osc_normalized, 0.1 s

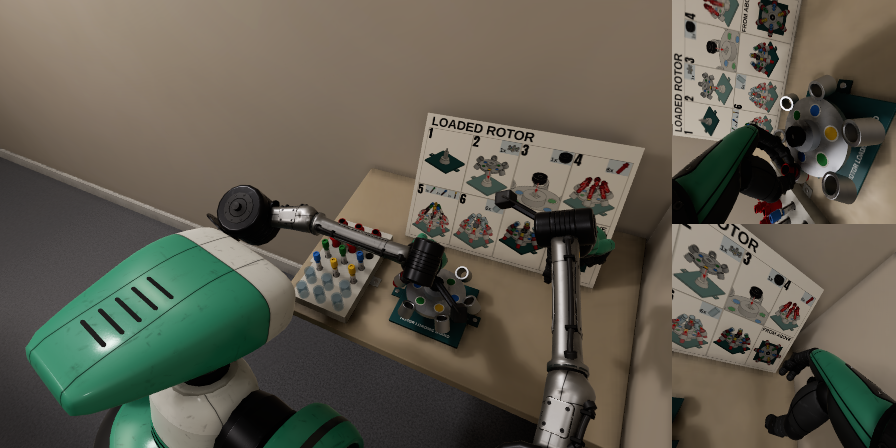R 648 -354 147, 0 -1 -100, 98 -19 0, 59, tips 15 10 124, 24 83 126, 6 84 125, -10 40 66, -21 39 59. L 536 -112 62, -7 54 -84, -97 16 18, 11, tips 15 -34 124, 24 -58 125, 6 -61 125, -10 -43 56, -22 -41 51. Base. Camera 85 -391 806, 47 49 -73, 62 -78 -12

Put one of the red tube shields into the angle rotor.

[0.000, 0.000, 0.000, 0.000, 0.000, 0.000, -0.22, 0.000, 0.000, 0.000, 0.000, 0.000, 0.000, 0.000, 0.000, 0.000, 0.000, 0.000, 0.000, 0.000, 0.000, 0.000, 0.000, 0.006, -0.008, 0.000, 0.000, 0.000, 0.74, 0.000, 0.011, 0.000, 0.000, -0.007, 0.000, 0.000, -0.007, 0.001, 0.000, 0.000, 0.000, 0.000, 0.000, 0.000, 0.000, 0.000, 0.000]
